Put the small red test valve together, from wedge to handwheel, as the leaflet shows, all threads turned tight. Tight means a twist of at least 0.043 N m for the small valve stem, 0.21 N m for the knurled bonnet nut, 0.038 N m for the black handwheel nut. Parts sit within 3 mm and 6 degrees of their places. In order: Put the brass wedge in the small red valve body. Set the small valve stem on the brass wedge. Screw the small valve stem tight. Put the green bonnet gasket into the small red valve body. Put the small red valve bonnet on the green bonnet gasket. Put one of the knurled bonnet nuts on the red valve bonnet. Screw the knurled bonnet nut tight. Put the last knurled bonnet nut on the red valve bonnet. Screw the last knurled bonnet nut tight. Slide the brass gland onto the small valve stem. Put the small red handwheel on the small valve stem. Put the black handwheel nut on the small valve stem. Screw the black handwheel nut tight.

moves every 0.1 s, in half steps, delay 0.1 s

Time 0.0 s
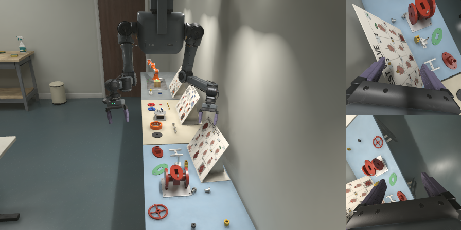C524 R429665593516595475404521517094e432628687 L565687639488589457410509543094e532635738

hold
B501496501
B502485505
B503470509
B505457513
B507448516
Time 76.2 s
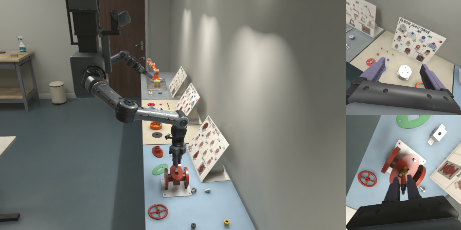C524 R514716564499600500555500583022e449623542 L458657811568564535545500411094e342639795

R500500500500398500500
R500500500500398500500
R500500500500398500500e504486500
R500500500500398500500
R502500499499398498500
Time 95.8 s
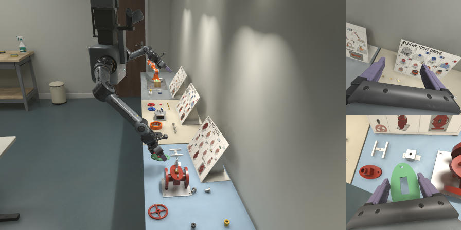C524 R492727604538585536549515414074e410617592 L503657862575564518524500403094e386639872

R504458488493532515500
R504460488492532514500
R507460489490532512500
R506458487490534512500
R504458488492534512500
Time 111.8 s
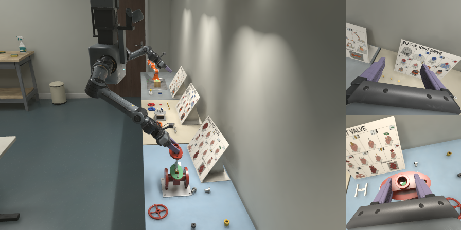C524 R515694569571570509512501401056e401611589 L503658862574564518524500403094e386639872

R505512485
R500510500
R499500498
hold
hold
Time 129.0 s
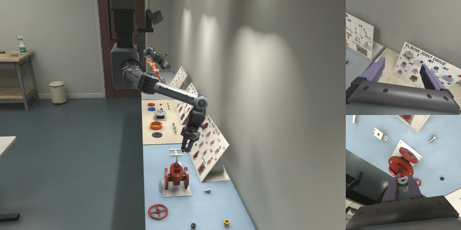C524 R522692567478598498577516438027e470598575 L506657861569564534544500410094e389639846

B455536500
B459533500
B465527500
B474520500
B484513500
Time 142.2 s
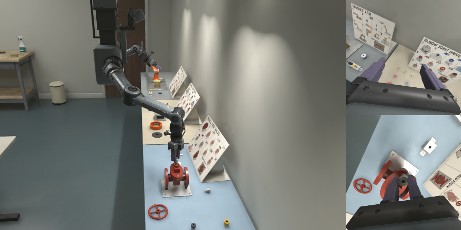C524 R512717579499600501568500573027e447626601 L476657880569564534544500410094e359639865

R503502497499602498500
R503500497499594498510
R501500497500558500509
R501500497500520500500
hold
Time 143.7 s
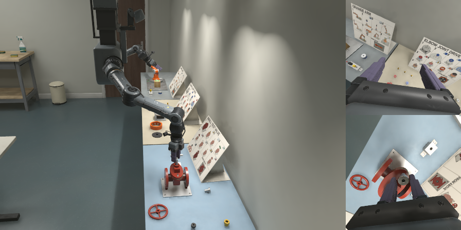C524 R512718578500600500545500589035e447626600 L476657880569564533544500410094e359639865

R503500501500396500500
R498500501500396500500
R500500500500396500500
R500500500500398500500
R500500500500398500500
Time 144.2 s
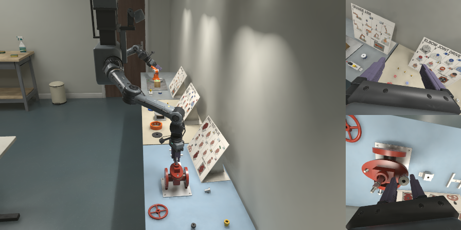C524 R512718578500600500448500586035e448624600 L476657880569564533544500410094e359639865

R500500500500396500500
R500500500500396500500
R502500499500396500500
R500500500500398500500
R500500500500398500500
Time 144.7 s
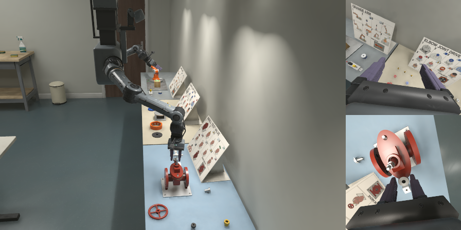C524 R512718578499600500400499503035e448622600 L476657880569564534544500410094e359639865

R499500498500396500500e502484499
R500498500500396500500
R500498500500396500500
R500502500500396500500
R500500500502398499500
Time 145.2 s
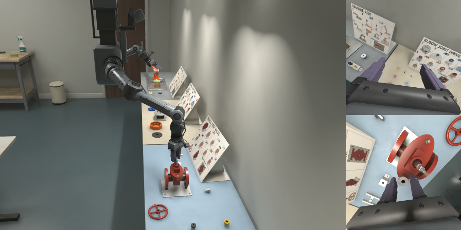C524 R512718578499600500444499417035e449619600 L476658880569564534544500410094e359639865

R500500500500398500500
R500500500499396498500
R501500502500396500500
R500500500500398500500
R502500499500398500500
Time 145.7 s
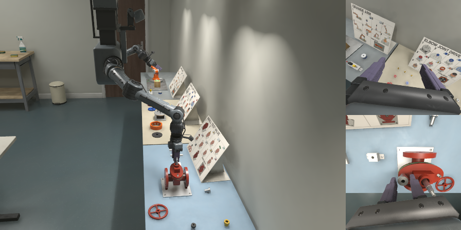C524 R512718578500600499539499408035e449617600 L476658880569564534544500410094e359639865

R499500498500404500500
R501500502500440500500
R500500500500480500500
hold
R500500500500502500464
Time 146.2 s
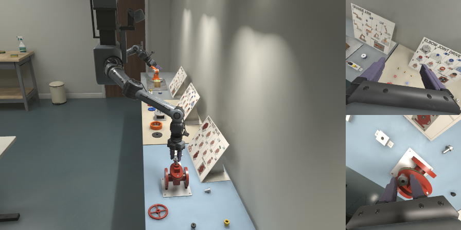C524 R512718578500600499582499443035e449616599 L476657880569564534544500410094e359639865

hold
hold
hold
hold
hold
hold
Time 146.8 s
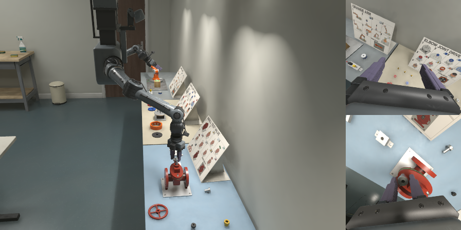C524 R512718578500600500582500442028e449616599 L476657880569564534544500410094e359639865

hold
hold
hold
R502500499500542500500
R502500499500586500500
R502500499500602500500
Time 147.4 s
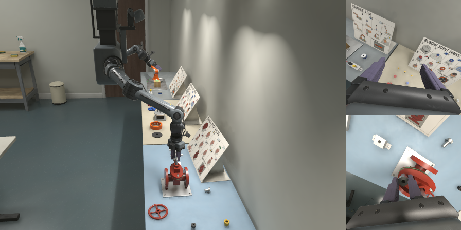C524 R512718578500600500567500426027e449617600 L476657880569564534544500410094e359639865

R502500499500604500500
R502500499500602500500
R502500499500602500500e496500501
R502500499500604500500
R500500500500602500500
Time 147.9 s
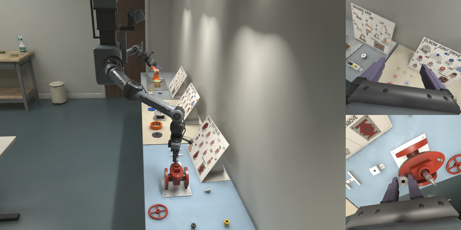C524 R512718578499600500475500403027e449618600 L476658880569564534544500410094e359639865

R500500500499602498500
R500500500500602500500
R500500500500602500500
R500500500500602500500
R500500500500602500500
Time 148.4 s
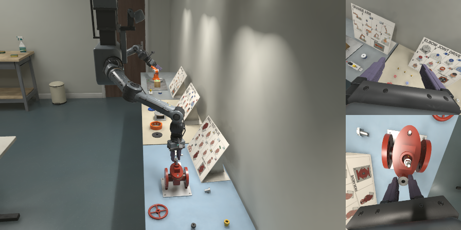C524 R512718578500600500405500468027e448621600 L476657880569564534544500410094e359639865

R500500500500602500500
R500500500500602500500
R500500500500602500500
R500500500500602500500
R502500499500602500500
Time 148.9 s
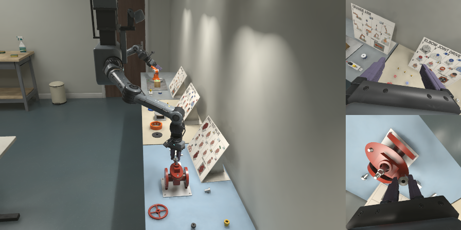C524 R512718578500600500421500561027e447623600 L476657880569564534544500410094e359639865

R502500499500602500500
R502500499500604500500e499502503
R502500499500604500500
R502500499500602500500
R502500499500602500500
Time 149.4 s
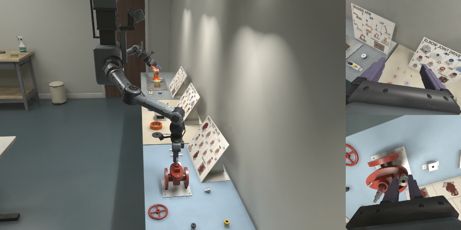C524 R512718578500600500508500600027e447625600 L476657880569564534544500410094e359639865

R502500499500602500500
R502500499499602498500
R502500499499602498500
R502500499500602500500
R502500499500594500510
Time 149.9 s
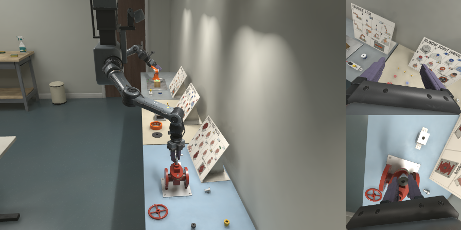C524 R512718578500600500588500548027e447627601 L476657880569564534544500410094e359639865

R502500499500558500509
R502500499500520500500
hold
R500500500500492500500
R498500501500456500500
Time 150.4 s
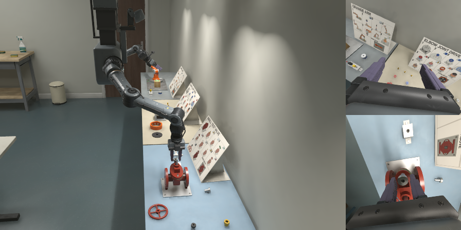C524 R512718578500600500599500515036e447629601 L476657880569564534544500410094e359639865

R500500500500416500500e497486497
R500500500500400500500
R500500500500396500500
R498500501500396500500
R500500500500398500500
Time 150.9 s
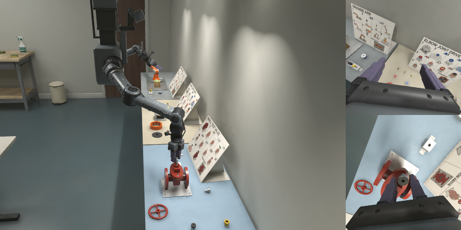C524 R512718578500600500556500583036e447626600 L476657880569564534544500410094e359639865

R500500500500398500500
R500500500500398500500
R500500500500396500500
R500500500500396500500
R500500500500396500500
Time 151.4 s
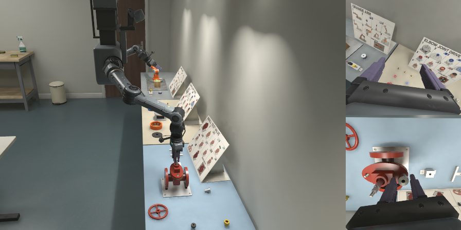C524 R512718578500600500461500592036e447624600 L476657880569564534544500410094e359639865

R500500500500398500500
R500500500500398500500
R500500500500398500500e504486499
R500500500500398500500
R499498498500396500500
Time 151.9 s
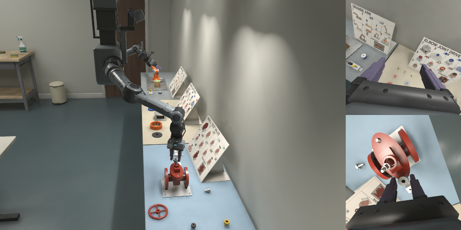C524 R512718579500600500402500517036e448622600 L476658880569564534544500410094e359639865

R500500500500396500500
R500500500500398500500
R500500500500398500500
R500500500500396500500
R502500499500396500500
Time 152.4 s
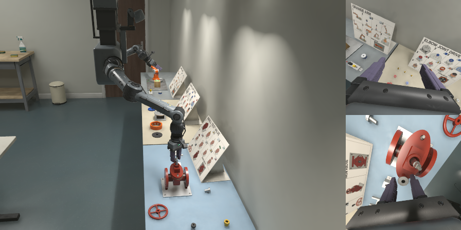C524 R512718578499600500432499427036e449620600 L476657880569564534544500410094e359639865

R500500500500398500500
R501500502500398500500
R500500500500398500500
R500500500502398499500
R500500500502396499500
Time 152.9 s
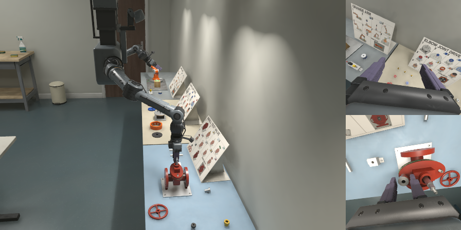C524 R512718578500600499524500403036e449618600 L476657880569564534544500410094e359639865

R500500500500396500500e504486500
R500500500500404500500
R502500499500442500500
R499500498500482500500
hold
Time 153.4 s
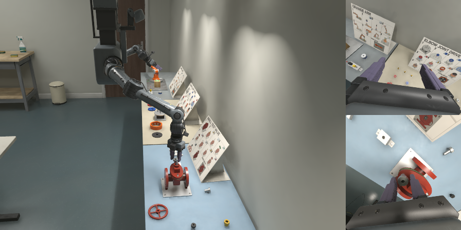C524 R512718578500600500585500447036e450616600 L476658880569564534544500410094e359639865

R500500500500500500464
hold
hold
hold
hold
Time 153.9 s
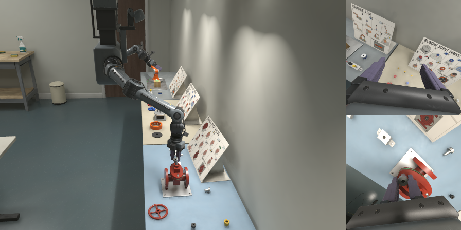C524 R512718578500600500585500447027e450616600 L476657880569564534544500410094e359639865

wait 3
R502500499500544500500
R502500499500588500500
R502500499499602498500
R502500499499602498500
R502500499500602500500
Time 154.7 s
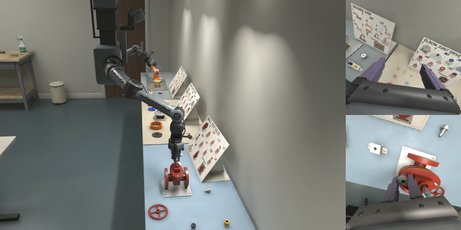C524 R512718578500600500546500411027e449617600 L476657880569564534544500410094e359639865

R502500499500602500500
R502500499500602500500
R500500500500602500500
R500500500500602500500
R500500500500602500500
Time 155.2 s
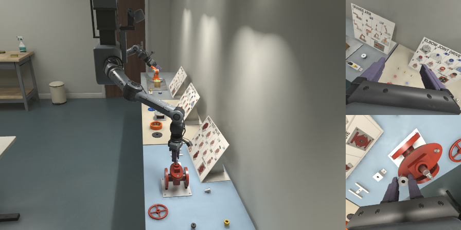C524 R512718578500600500452500412027e449620600 L476657880569564534544500410094e359639865

R500500500500602500500
R500500500500602500500e502502499
R500500500500602500500
R500500500500602500500
R500500500501604502500
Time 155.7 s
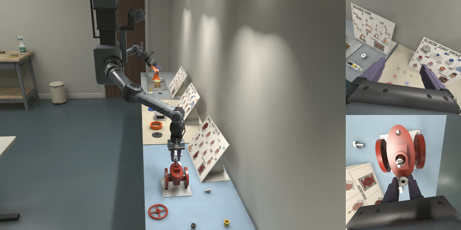C524 R512718578500600500400500492027e448621600 L476657880569564534544500410094e359639865

R500500500500602500500
R500500500500602500500
R500500500500602500500
R503500501500602500500
R503500501500602500500
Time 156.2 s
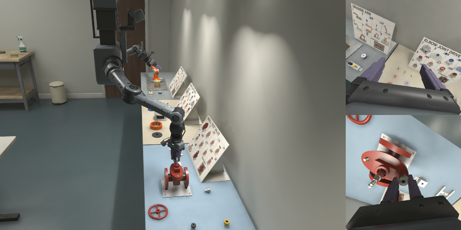C524 R512718578500600500439500579027e447624600 L476657880569564534544500410094e359639865

R500500500500602500500
R500500500502602499500
R500500500502602499500
R500500500500602500500e500502500
R500500500500602500500
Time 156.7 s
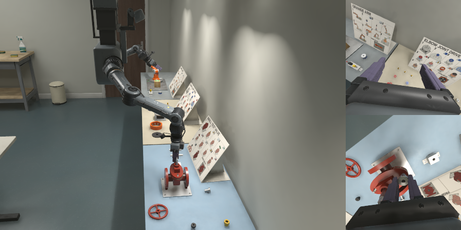C524 R512718578500600500532500595026e447626600 L476657880569564534544500410094e359639865

R500500500500602500500
R501500502500602500500
R501500502500596500510
R501500502502558499500
R501500502502520499500
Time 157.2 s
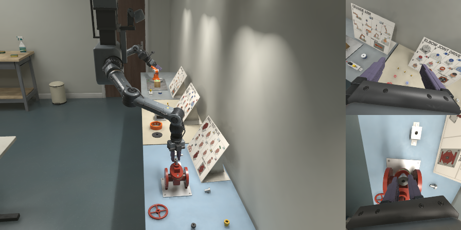C524 R512718578500600500596500527026e447628601 L476658880569564533544500410094e359639865

hold
hold
hold
R499500498500492500500
R499500498500456500500
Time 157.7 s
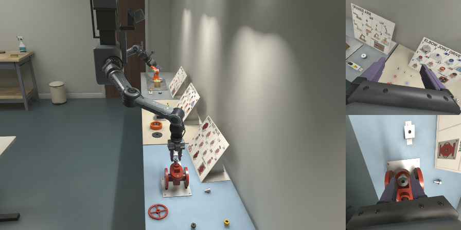C524 R512718579500600500598500519036e447628601 L476657880569564534544500410094e359639865

R500500500500418500500
R500500500500400500500
R499500498500398500500
R500500500500398500500
R500500500500398500500
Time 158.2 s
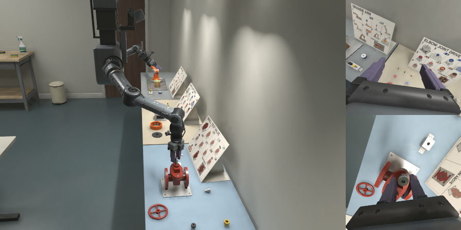C524 R512718578500600501561499579036e447627601 L476657880569564534544500410094e359639865

R500500500500398500500
R500498500499398498500e500484494
R500500500500398500500
R500500500500398500500
R501500502500398500500
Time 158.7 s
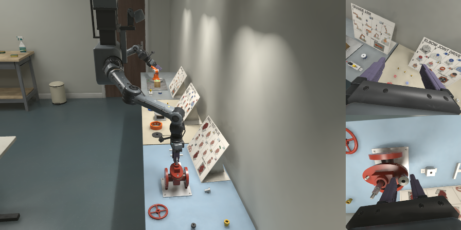C524 R512718578500600500467500594036e448624600 L476658880569564533544500410094e359639865

R500500500500398500500
R500500500500398500500
R500500500500398500500
R499500498500398500500
R500500500500398500500
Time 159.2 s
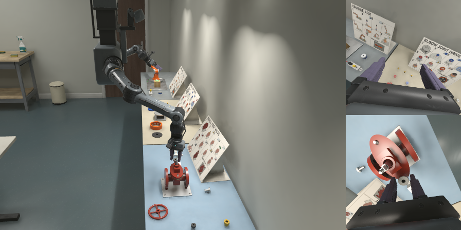C524 R512718578499600500403499524036e448622600 L476657880569564534544500410094e359639865

R500500500500398500500
R500500500499398498500
R500500500500398500500
R500500500500398500500
R503500501502398499500
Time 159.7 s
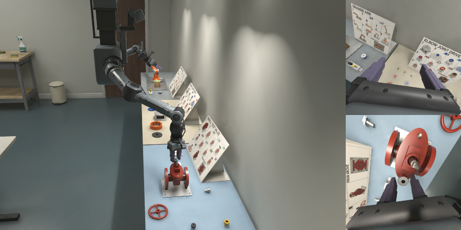C524 R512718578499600500426499433036e449621600 L476658880569564533544500410094e359639865

R499500498500398500500e502486499
R500500500500398500500
R500500500500398500500
R500500500500398500500
R500498500500398500500
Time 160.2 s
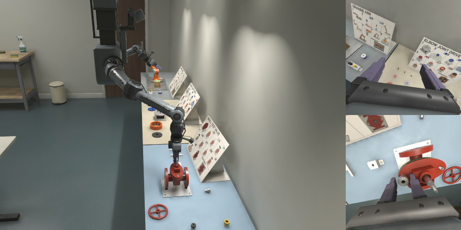C524 R512718578500600500516500401036e449618600 L476657880569564534544500410094e359639865

R500500500500398500500
R500500500500406500500
R500500500500442500500
R500500500500480500500
hold
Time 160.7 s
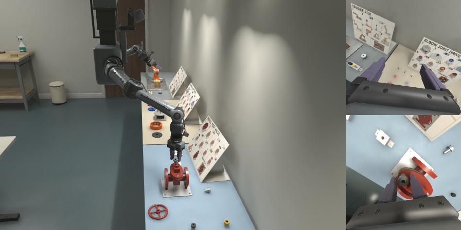C524 R512718578500600499584500446036e449616600 L476657880569564534544500410094e359639865

R500500500500500500463
hold
hold
hold
hold
hold
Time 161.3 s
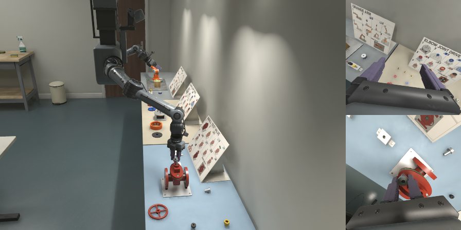C524 R512718578500600500585500447027e449616600 L476657880569564534544500410094e359639865

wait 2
R502500499500544500500
R500500500500588500500
R500500500500602500500
R500500500500602500500
R500500500500602500500
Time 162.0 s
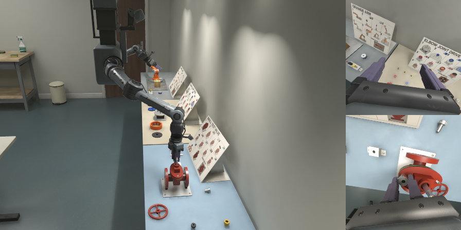C524 R512718578500600500538500407027e449618600 L476657880569564534544500410094e359639865

R500500500500602500500
R500500500500602500500e500500500
R500500500500602500500
R501500502500602500500
R501500502500602500500
